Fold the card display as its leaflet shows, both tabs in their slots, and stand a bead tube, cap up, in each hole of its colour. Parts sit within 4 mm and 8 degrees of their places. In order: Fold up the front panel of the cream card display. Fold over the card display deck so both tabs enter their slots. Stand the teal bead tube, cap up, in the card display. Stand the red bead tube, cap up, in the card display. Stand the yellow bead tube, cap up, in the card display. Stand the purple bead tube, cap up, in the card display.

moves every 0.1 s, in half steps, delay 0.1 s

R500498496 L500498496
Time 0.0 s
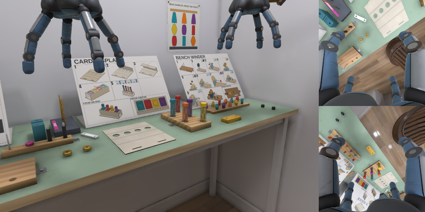C515 R582496446500600500423500437195t500390679i609500679m500609679r391500679e682439419 L453507376500600500578500563196t500610679i610500679m500390679r390500679e434447274

hold
R500498498 L500500498
Re494498503 Le501500506
Re494496503 Le499496506
R500498496e494494503 Le500494504
Re495494506 Le500496504
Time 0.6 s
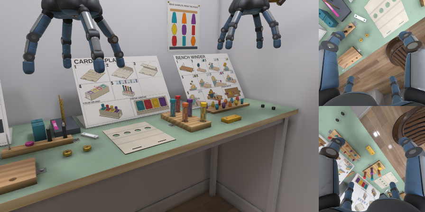C515 R582496446500600500423500437195t500390679i609500679m500609679r391500679e682438419 L453507377500600500578500563196t500610679i610500679m500390679r390500679e434446274

L500500496
Re495490506 Le500492504
Re496488504 Le500488502
Re496486504 Le500482504
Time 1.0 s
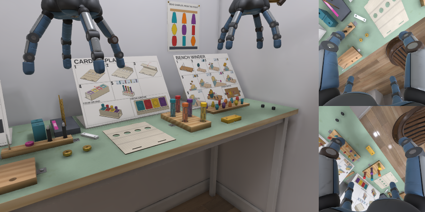C515 R582496446500600500423500437195t500390679i609500679m500609679r391500679e683435419 L453507376500600500578500563196t500610679i610500679m500390679r390500679e433444274

R500500496e496490504 Le502492502
Re494490505 Le502492504
Re494486505 Le502486504
Re496482504 Le502482502
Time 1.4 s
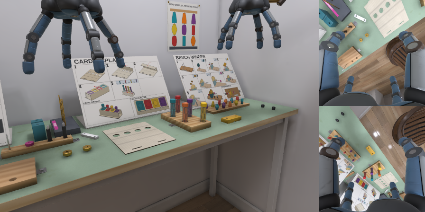C515 R582496446500600500423500437195t500390679i609500679m500609679r391500679e683432419 L453507376500600500578500563196t500610679i610500679m500390679r390500679e433441274

Re496482504 Le502482504
Re494488503 Le504486502
Re494486503 Le504486504
Re494482503 Le504482504
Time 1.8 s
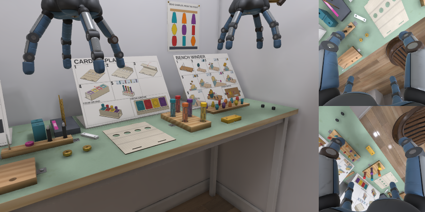C515 R582496446500600500423500437195t500390679i609500679m500609679r391500679e683428419 L453507376500600500578500563196t500610679i610500679m500390679r390500679e434437274

Re494482503 Le504482504
Re494484503 Le504484504
Re494484503 Le504486504
Re494486503 Le504486504
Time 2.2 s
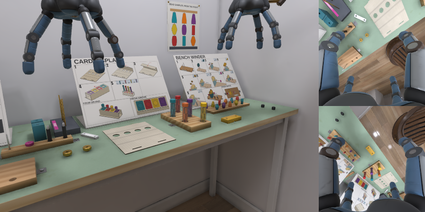C515 R582496446500600500423500437195t500390679i609500679m500609679r391500679e683424419 L453507376500600500578500563196t500610679i610500679m500390679r390500679e434433274

Re494488503 Le504486504
Re492490501 Le504488504
Re492488501 Le506488505
Re492482501 Le506484505
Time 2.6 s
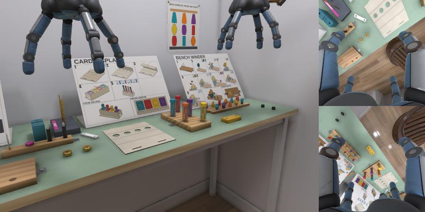C515 R582496446500600500423500437195t500390679i609500679m500609679r391500679e683421419 L453507376500600500578500563196t500610679i610500679m500390679r390500679e434429274

Re492480501 Le505480506
Re492482501 Le505482506
Re492484501 Le505484506
Re492486501 Le506484505
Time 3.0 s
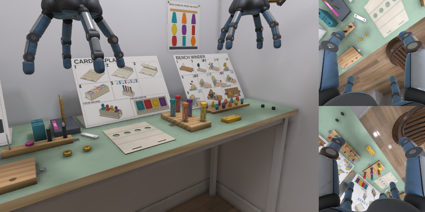C515 R582496446500600500423500437195t500390679i609500679m500609679r391500679e683416419 L453507376500600500578500563196t500610679i610500679m500390679r390500679e435425274

Re492486501 Le506484505
Re490484501 Le507484507
Re492488501 Le505488506
Re492490501 L498496496e505490506
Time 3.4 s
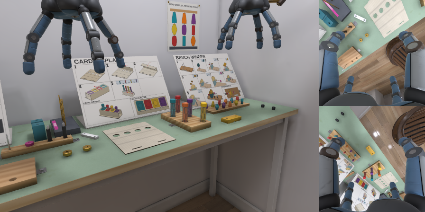C515 R582496446500600500423500437195t500390679i609500679m500609679r391500679e682413418 L453507376500600500578500563196t500610679i610500679m500390679r390500679e436421274

R500496496 Le505496506
hold
Re492498503 Le503496506
hold
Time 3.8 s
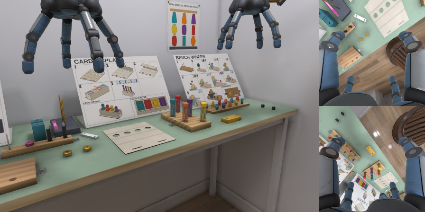C515 R582496446500600500423500437195t500390679i609500679m500609679r391500679e682412418 L453507376500600500578500563196t500610679i610500679m500390679r390500679e437420274

L500496498
hold
hold
hold
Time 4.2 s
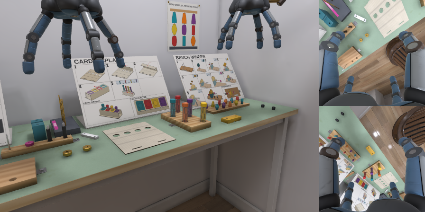C515 R582496446500600500423500437195t500390679i609500679m500609679r391500679e682411418 L453507376500600500578500563196t500610679i610500679m500390679r390500679e437419274

R482502478500496500500t500504500i496500500m500496500r504500500 L499508470500514500500t500496500i495500500m500504500r505500500
R464510457500490500500t500510500i490500500m500490500r510500500 L497518444500528500500t500490500i490500500m500510500r510500500
R445516435502484500500t500512500i488500500m500489500r512500500 L496524429502534500500t500488500i488500500m500512500r512500500
R432518424502482500500t500510500i489500500m500489500r511500500e442516521 L496526425502536498500t500490500i489500500m500511500r511500500e489502443
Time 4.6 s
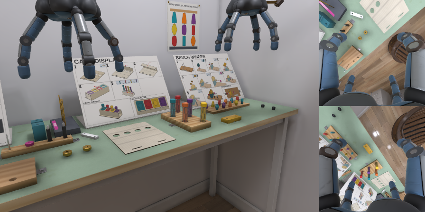C515 R575498438500600500427500432181t500400679i600500679m500600679r400500679e677414420 L452510367500600500587500549181t500600679i600500679m500400679r400500679e435421265

R429520419500482500500t500507500i489500500m500489500r511500500e432514522 L496526425500538498500t500493500i489500500m500511500r511500500
R431522420500480500500t500505500i489500500m500489500r511500500 L496526427498538500500t500495500i489500500m500511500r511500500
R431522420500480500500t500505500i489500500m500489500r511500500 L498526430500538500500t500495500i489500500m500511500r511500500
R431522420500480500500t500506500i489500500m500489500r511500500 L500526430500538500500t500494500i489500500m500511500r511500500
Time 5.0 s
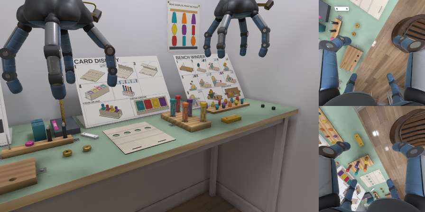C515 R559503421500600500438500422159t500408679i587500679m500587679r413500679e663418424 L452517352500600501598500521160t500592679i587500679m500413679r413500679e433421251

R433522420500480500500t500507500i489500500m500489500r511500500e421524513 L498526428500536500500t500492500i489500500m500511500r511500500
R433522420500480502500t500508500i489500500m500489500r511500500e415520511 L498524428498536500500t500492500i489500500m500511500r511500500
R431520420500482502500t500509500i489500500m500489500r511500500e411522506 L499520440498530500500t500491500i488500500m500511500r512500500
R431520422500482500500t500509500i489500500m500489500r511500500e407524502 L500516456500522498500t500491500i488500500m500512500r512500500
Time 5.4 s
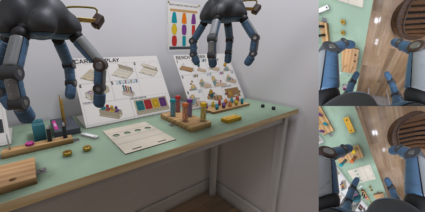C515 R544509403500600501450501413136t500418679i574500679m500574679r426500679e645422426 L451522337500600500600500495137t500582679i574500679m500426679r426500679e432420239

R433522422500480500500t500509500i490500500m500489500r510500500e406524498 L500508476500512498500t500491500i488500500m500512500r512500500
R433524422500480502500t500509500i495500500m500495500r505500500e406522494 Lt500491500i488500500m500512500r512500500
R433522422500480502500t500509500i496500500m500496500r504500500e407522490 Lt500491500i488500500m500512500r512500500
R433522422498480502500t500506500i499500500m500499500r501500500e405522484 Lt500489500i488500500m500512500r512500500
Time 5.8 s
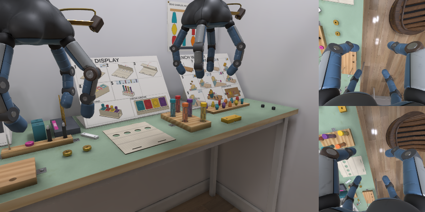C515 R529514386500600501464501407116t500429679i565500679m500565679r435500679e624427425 L451523334501600501599499489111t500571679i559500679m500440679r441500679e432420236

R433522420498482502500t500506499i486500498m500486498r514500498e406524478 Lt500488500i487500500m500513500r512500500
R433520420500482502500t500502500i499500500m500499500r501500500e404520474 Lt500488500i487500500m500513500r513500500
R433520422502480502500t500504499i496500499m500496499r504500499e404518470 Lt500487500i487500500m500513500r513500500
R434522424500480502500t500503500i506500500m500506500r495500500e409516466 Lt500487500i487500500m500513500r513500500
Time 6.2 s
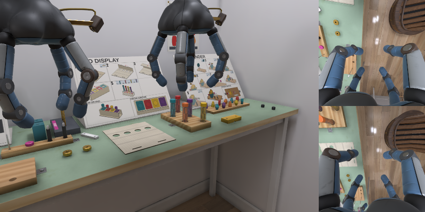C515 R514519369501600501478501403106t500434679i560500679m500560679r440500679e603431419 L451523334501600500599499490081t500556679i544500679m500455679r455500679e432420236

R442520431500482502500 Lt500487500i488500500m500513500r513500500
R451516442500486502500 Lt500487500i494500500m500506500r506500500
R469510461500490502500 Lt500487499i495500499m500505499r505500499
R486504479 Lt500497499i494500498m500506498r506500498
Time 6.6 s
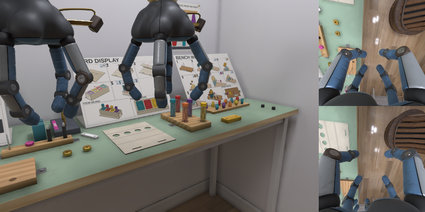C515 R502523356501600501489501401107t500437679i563500678m500563678r438500678e588434412 L451523334501600500599499490053t500539679i534500679m500466679r466500679e432420236

Lt500490495i481500492m500519492r519500492
R502498498 Lt500496500i499500500m500501500r501500500
Lt500498501i504500502r496500502
L502498498t500501503
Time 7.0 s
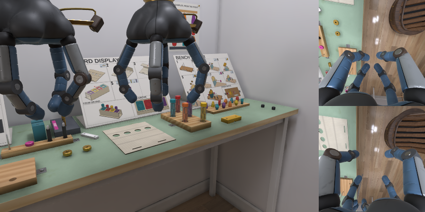C515 R502523355500600500489500401107t500437679i563500678m500563678r438500678e588434411 L451523334501600500599499490041t500533678i527500677m500473677r473500677e432420236

Lt500497499i496500498m500504498r504500498
Lt500488494i482500491m500518491r518500491
L504496498t500499500i502500501m500498501r498500501
R506496501
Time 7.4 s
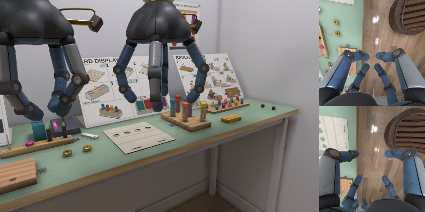C515 R502523355500600500489500401107t500437679i563500678m500563678r438500678e588434411 L451523334501600500599499490026t500526675i520500674m500480673r480500674e432420236

hold
hold
hold
hold
B504500498
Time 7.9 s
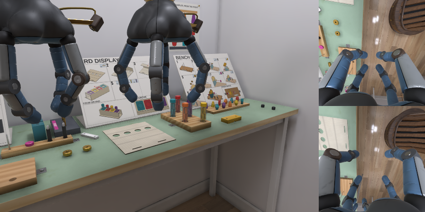C515 R502523355500600500489500401107t500437679i563500678m500563678r438500678e588434412 L451523334501600500599499490043t500531678i531500679m500469679r469500679e432420236

B511500496
B519500493
R500502504 B526500490
B532500488
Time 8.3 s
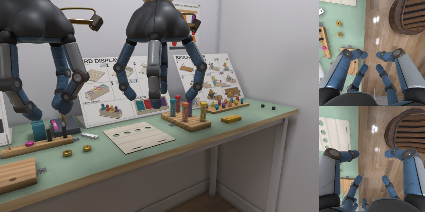C515 R500523361500600501487501401107t500437679i563500678m500563678r438500678e586434417 L449523340501600501599500488043t500531678i531500679m500469679r469500679e427420246

B536500486
B540499485
B541499484
B541500485
